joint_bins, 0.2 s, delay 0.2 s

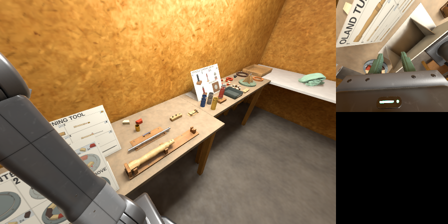R joints -27 28 65 7 94 71, 514 185 325, -15 5 -99, -69 -72 7, 44. Torso joints 453. Base. Camera -100 -52 689, 63 -49 -60, -61 -79 0

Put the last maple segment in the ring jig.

148 131 124 127 128 129 103 128 128 128 128
